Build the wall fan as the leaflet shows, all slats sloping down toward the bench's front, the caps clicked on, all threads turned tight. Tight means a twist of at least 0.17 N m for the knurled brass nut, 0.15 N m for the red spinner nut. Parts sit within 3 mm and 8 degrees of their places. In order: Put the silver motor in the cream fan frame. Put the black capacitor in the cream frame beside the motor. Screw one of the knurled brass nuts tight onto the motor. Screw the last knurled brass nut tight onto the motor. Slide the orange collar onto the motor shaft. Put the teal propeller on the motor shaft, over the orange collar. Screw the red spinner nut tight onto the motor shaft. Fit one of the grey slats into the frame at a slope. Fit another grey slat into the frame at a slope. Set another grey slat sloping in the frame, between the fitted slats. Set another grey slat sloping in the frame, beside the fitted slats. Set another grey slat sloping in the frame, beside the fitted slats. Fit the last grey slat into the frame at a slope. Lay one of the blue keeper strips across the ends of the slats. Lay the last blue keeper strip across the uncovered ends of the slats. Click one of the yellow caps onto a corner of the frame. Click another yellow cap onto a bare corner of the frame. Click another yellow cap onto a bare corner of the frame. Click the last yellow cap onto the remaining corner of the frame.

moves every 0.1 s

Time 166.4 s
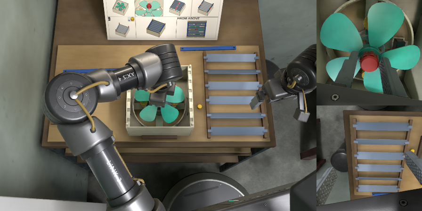C572 R581699319500600500403500475110e639599311 L503736334500600500506500600036e456645301

L500500500500444500500e502497500
L500500500500444500500e502495499
L500499500500443500500
L500500499500455500500
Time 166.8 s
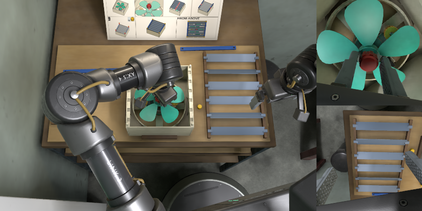C572 R581699319500600500403500475110e639599311 L503736334500600500433500574036e457645301

L500500499500477500500
L500500500
hold
hold
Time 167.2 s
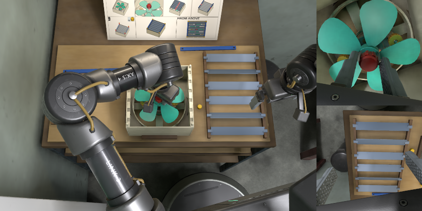C572 R581699319500600500403500475110e639599311 L503736334500600500419500559036e456646301

L500500500500500500464
hold
hold
hold
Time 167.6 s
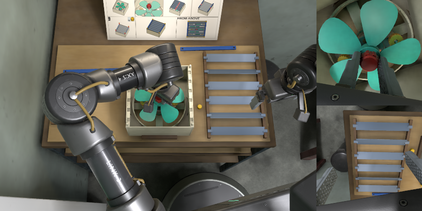C572 R581699319500600500403500475110e639599311 L503736334500600500419500559028e456646301

L500500500500504500500
L500500500500522500500e502495499
L500500500500542500500
L500500500500553500500
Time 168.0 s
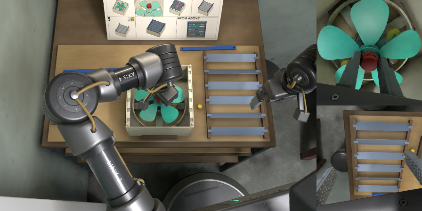C572 R581699319500600500403500475110e639599311 L503736334500600500440500580028e457645301

L500500500500557500500e503492499
L500500500500557500500
L500500500500556500500
L500500500500556500500e503493498
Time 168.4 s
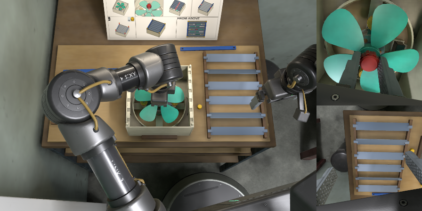C572 R581699319500600500403500475110e639599311 L503736334500600500515500599028e458642301

L500500500500556500500
L500500500500556500500
L500500500500556500500e505492499
L500500500500556500500
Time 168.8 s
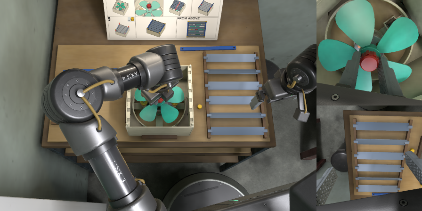C572 R581699319500600500403500475110e639599311 L503736334500600500581500558028e460639300

L500500500500556500500
L500500500500556500500e506492499
L500500500500556500500
L500500500500556500500
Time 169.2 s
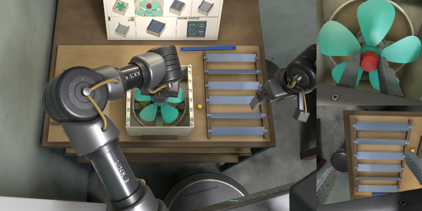C572 R581699319500600500403500475110e639599311 L503736334500600500598500483028e462636300

L500500500500556500500
L500500500500556500500
L500500500500556500500e499500500
L500500500500556500500
